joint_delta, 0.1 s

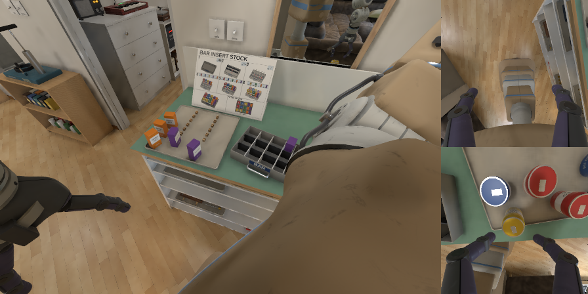R joints 18 128 -115 103 -1 29 -119, -85 -620 130, -3 13 -99, -97 -24 0, 66, tips 0 -42 146, 0 41 146. L joints 123 -3 -87 101 -84 32 -73, 283 24 310, 0 0 -100, 0 -100 0, 126, tips 0 75 146, 0 -74 147. Torso joints 502. Base. Head -50 48. Camera 69 -64 609, 43 -51 -75, -77 -64 0

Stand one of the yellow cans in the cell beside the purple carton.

R508476496488500491508501t500500500i500500500 L500499500499500500500500 B500500500
